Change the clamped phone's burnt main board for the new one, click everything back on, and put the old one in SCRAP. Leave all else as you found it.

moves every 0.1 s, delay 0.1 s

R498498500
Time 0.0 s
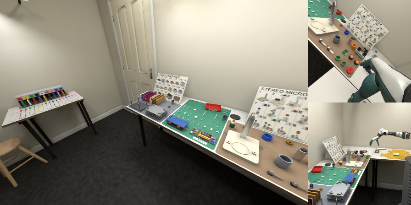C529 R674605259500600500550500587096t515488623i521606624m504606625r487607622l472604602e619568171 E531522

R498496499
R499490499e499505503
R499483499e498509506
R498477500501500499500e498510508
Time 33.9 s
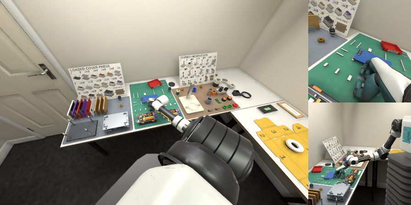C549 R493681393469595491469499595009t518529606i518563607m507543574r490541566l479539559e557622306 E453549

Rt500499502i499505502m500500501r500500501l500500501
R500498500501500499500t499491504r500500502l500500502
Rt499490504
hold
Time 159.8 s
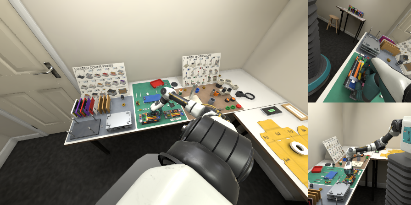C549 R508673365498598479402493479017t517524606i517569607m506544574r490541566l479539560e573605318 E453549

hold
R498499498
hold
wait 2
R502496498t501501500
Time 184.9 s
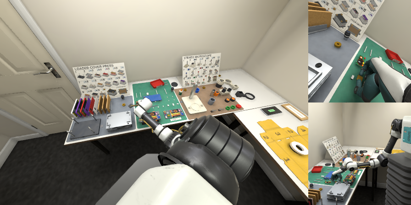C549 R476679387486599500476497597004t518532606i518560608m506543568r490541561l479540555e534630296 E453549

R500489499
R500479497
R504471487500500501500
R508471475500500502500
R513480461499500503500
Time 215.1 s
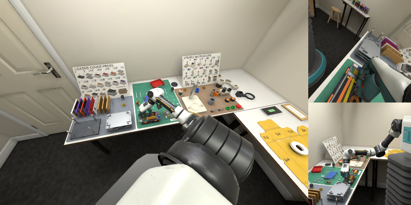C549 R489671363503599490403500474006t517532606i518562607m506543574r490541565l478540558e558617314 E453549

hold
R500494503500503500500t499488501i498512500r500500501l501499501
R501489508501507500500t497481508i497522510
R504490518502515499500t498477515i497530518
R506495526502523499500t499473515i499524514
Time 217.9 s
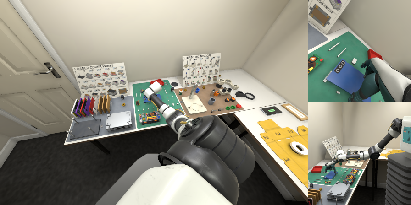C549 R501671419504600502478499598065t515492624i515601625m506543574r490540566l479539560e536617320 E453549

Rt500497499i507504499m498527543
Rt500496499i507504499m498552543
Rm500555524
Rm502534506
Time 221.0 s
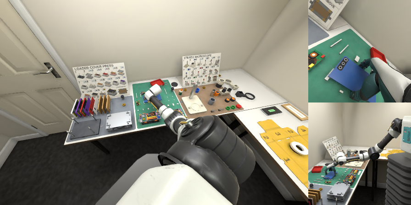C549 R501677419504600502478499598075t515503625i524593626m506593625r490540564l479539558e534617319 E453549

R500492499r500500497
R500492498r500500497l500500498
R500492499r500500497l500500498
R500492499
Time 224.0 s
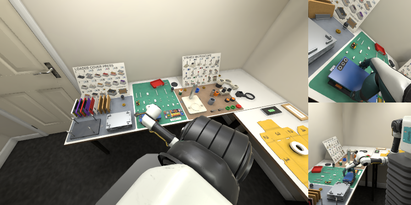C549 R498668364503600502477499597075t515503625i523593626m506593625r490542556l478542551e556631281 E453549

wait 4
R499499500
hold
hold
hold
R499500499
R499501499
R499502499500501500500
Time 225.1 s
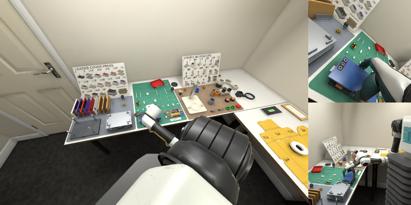C549 R497668364502600502477499597075t515503625i523593626m506593625r490542556l478542551e556631281 E453549

R499503500
R499503500
R499502500
R499502499
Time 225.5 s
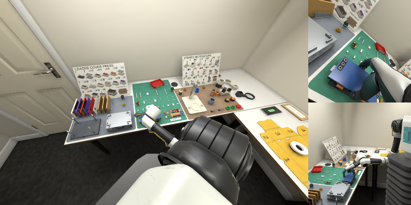C549 R497670364502600502478499598075t515503625i523593626m506593625r490542556l478542551e555631280 E453549

R499502499
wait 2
Rt501515500i500493500m500492500r500501500
Rt500505500i500498500m500497500
Rt500499500i500501500m500501500r500499500
Rt500497500i500503500m500503500r500499500
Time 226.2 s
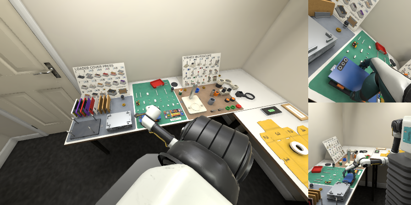C549 R497671364502600502478499598076t515502624i524593626m506593625r490543556l478542551e555631280 E453549

Rt500495500i500505500m500505500
Rt500491500i500507500m500507500r500499504l500498503
Rt500494500i500503500m500505500l501497505
Ri500501500r500499507l500499503
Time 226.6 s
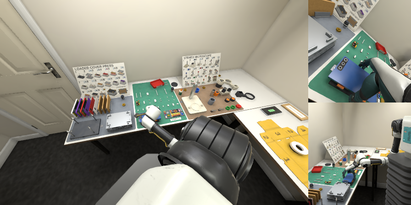C549 R497671364502600502478499598092t515494624i524601626m506600625r490541558l478541553e555631280 E453549

Rl501499505
R499495499r500500504
R499491499r500500502l501499504
R499487500r500500502
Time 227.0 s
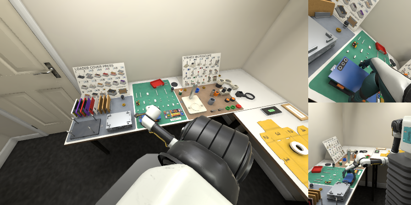C549 R497670364502600502478499598093t515493624i524601626m506601625r490540565l479539558e555631280 E453549

R499485500
R499489500
hold
hold
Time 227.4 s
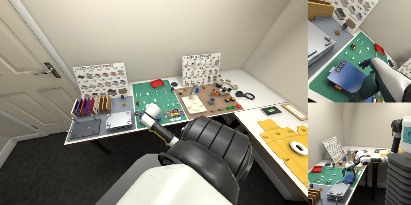C549 R497666364502600502478499598093t515493624i524601626m506601625r490540566l479539560e555631281 E453549

hold
R500495494500500502500
R501493488501500503500
R502494479502500505500
R502498472502500507500
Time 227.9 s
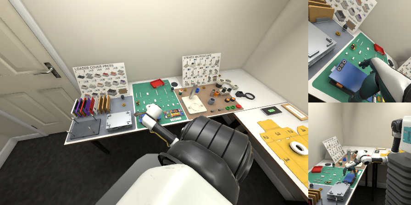C549 R498665361500600503478497598093t515493624i524601626m506601625r490540566l479539560e557631280 E453549

R501501471502500507500
R501503476501500506500
R500505486501500504500
R500507494
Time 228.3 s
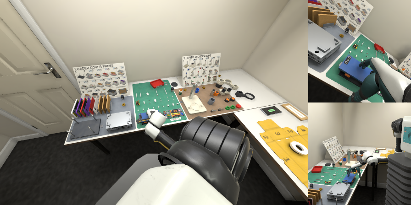C549 R498665352491599505479493597093t515493624i524601626m506601625r490540566l479539560e562630269 E453549

R499505499
hold
hold
hold
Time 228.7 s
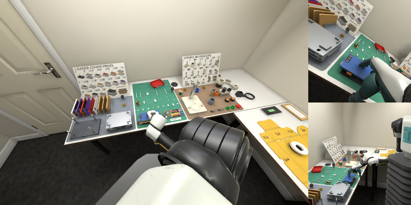C549 R498667351490599505479493597093t515493624i524601626m506601625r490540566l479539560e563629266 E453549

R499501499
R499504499
R499505499
R499505499
R499506498
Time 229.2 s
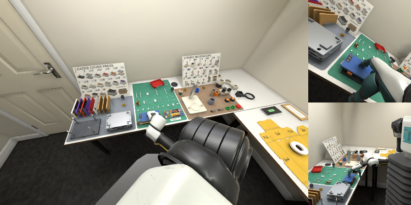C549 R498668351490599506479492597093t515493624i524601626m506601625r490540566l479539560e563630266 E453549

R500508498
R500509498m500499501
R500511498
hold
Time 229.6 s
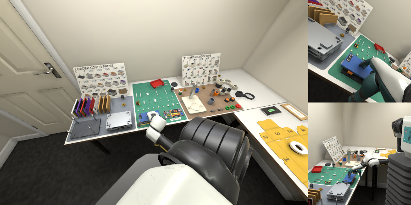C549 R498669351489599508479490597094t515493624i524601626m506603624r490540566l479539560e563630265 E453549

Rm500497502
hold
Rm500496503
hold
Rm500496503
hold
R500511498
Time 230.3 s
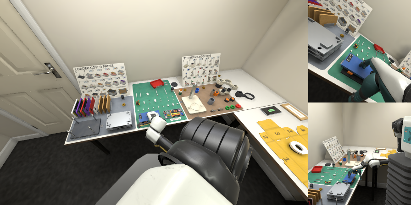C549 R498669352489599510479488597093t515493624i524601626m506602625r490540566l479539560e563630265 E453549

R500513498m500496503
R500513497
Rm500495503
hold
hold
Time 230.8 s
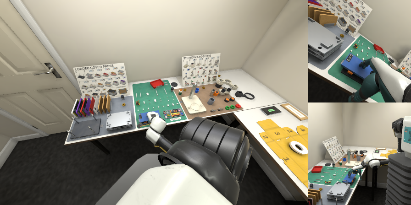C549 R498669352489599510479487597093t515493624i524601626m506602625r490540566l479539560e562630264 E453549

R500508499
R499503499
R499498500m500494502
R499494501
R499490501
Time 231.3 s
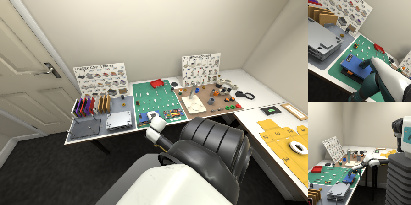C549 R498668351490599508479490597093t515493624i524601626m506601627r490540566l479539560e563630265 E453549

R498487501
R498490500m500502499
Rm500504498
hold
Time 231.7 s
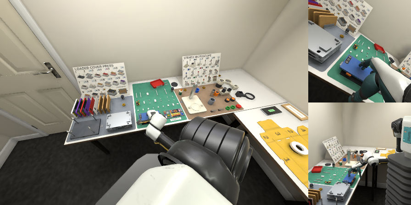C549 R498665351490599505479493597091t515493624i524601626m506597627r490540566l479539560e563629267 E453549

R499499500
hold
Rm500499500
Rt500499500i497502500m499486499
Rt500497499i494503499m498458484
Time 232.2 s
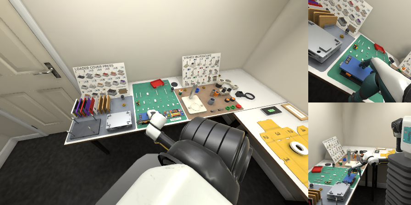C549 R498665351490599505479493597092t515493624i524601626m506600625r490540566l479539560e563629267 E453549

Rt501496499i493504498m500448461
Rt501496499i495503499m501464455
Rm502487468
Rt500499500m500499488
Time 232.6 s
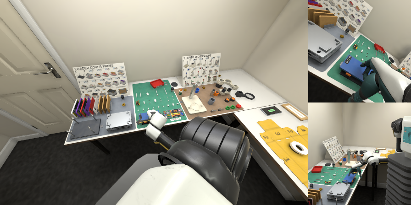C549 R498665351490599505479493597071t515489623i516604624m506546588r490540566l479539560e563629267 E453549

Rm500499496
Rm500499498
hold
R497499503t499512501i499484501
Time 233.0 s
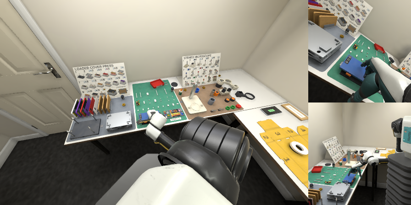C549 R498665351490599505479493597072t515488623i516605624m506544575r490540566l479539560e563629267 E453549

R492499511499500500500t499513501i499483498
R486499522499499501500t500513501i500486495
R480499533498499502500i501487483
R476500540498500502500
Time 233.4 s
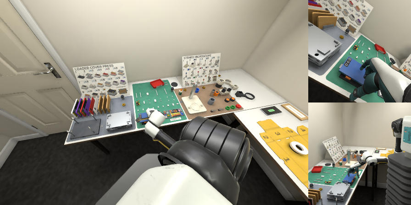C549 R496665355489599504478494597050t514500624i515587622m506543574r490540566l479539560e561630272 E453549

R473499546498500502500i500497492
R471499547498500502500t500501496i500499498
R471499548498500503500t500506491
R471499548498500503500t501512483
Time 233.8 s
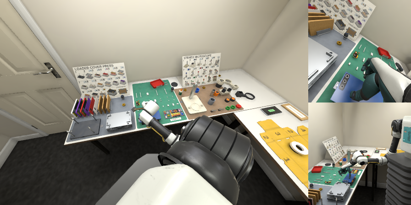C549 R486666372486599501478496598042t515504624i516579609m506543574r490540566l479539560e550631287 E453549

R471499549498500503500t501516492i501493498m500500499r500500499l500500499
R471499547498500503500t499497501i500500499m500501500r500499500l500501500
R473501545498500503500t500499496i500502500m500500501r500499500
R476507538498500502500t500499493m500500501r500500501
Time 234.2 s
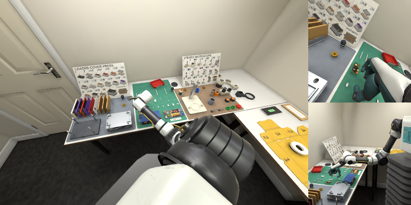C549 R472666394482598496478500598030t516515615i516575607m506544574r490540566l479539559e530625307 E453549

R483515528r500501500
R489521515500500501500l500499500
R496522505
R500518500
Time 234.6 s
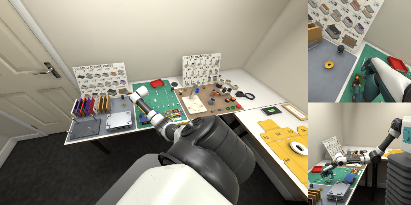C549 R466672403480598494478502598029t516516607i516577607m506544575r490540566l479539560e522621312 E453549

R501512498
R500507498
hold
hold
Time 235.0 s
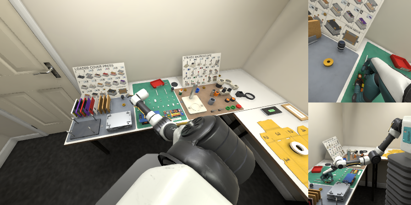C549 R466678404480598494478501598029t516516607i516577607m506544575r490540566l478539560e520621312 E453549

hold
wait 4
R501498498
hold
hold
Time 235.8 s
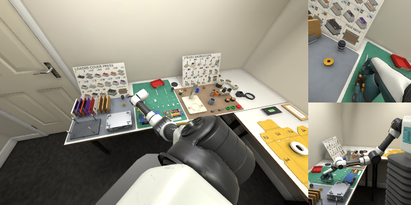C549 R466678404480598495478501598029t516516607i516577607m506544575r490540566l478539560e520621312 E453549

R500497499
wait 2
R500499499500498500500
R501501498500497500500
R501503498500497500500
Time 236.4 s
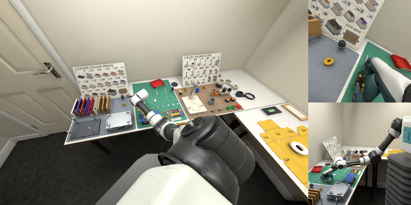C549 R466678404480598494476501597029t516516607i516577607m506544575r490540566l478539560e520621312 E453549

R501504498
R500503499500499500500
R500501499
hold
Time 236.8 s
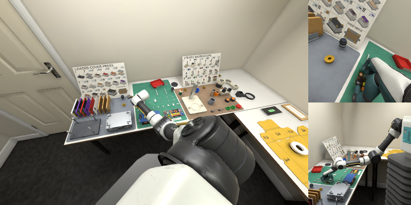C549 R467680404480598494474501597029t516516607i516577607m506544575r490540566l478539560e520621312 E453549

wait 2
Rt500505499i500495500
hold
Rt501505500i501495500
Rt500499500i500499500
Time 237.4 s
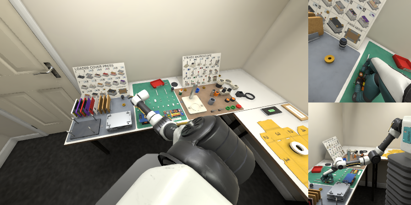C549 R467680404480598494474501597025t516519606i516574607m506544575r490540566l478539560e520621313 E453549

Rt500502499i500497499m500500499r500500499l501500499
Rt500504499i501495498m500500497r500500497l501500497
Rt500506499i501494498
Rm500500497r500500497l501500497
R499498499t500506499m500500497r500500497l501501497
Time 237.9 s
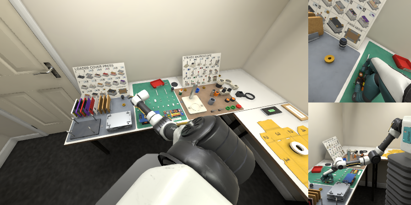C549 R467680404480598494474501597025t516519606i517574607m506544572r490540564l479539557e520621313 E453549

R499495499i501493498m500500497
R500493499m500500497r500500497l500500498
R500491499m500500497l500500498
R500491499m500500497r500501497l500500498
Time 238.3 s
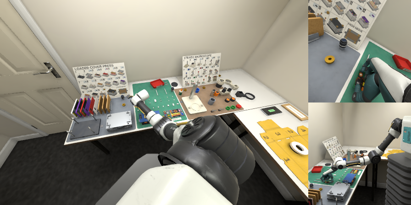C549 R467679404480598493474501597025t516519607i517574607m506544568r490540560l479540554e520621312 E453549

R500492499
R500494499m500500497r500501498l500501499
hold
hold
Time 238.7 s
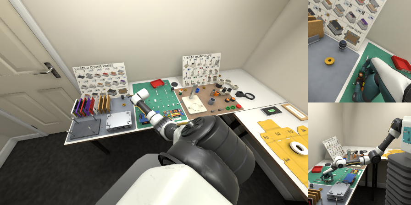C549 R467677404480598494474501597025t516519607i517574607m506544565r490541557l479540552e521621313 E453549

Rm500501499r499501499l500501499
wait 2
R501488498
R501477498
R500464499
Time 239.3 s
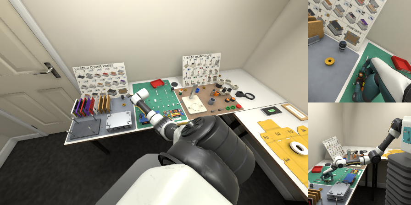C549 R467676404480598493474501597025t516519607i517574607m506545563r490542556l478541551e521621312 E453549

R502455500
R511452501500504500500
R524456503500508500500
R539471506500513500500
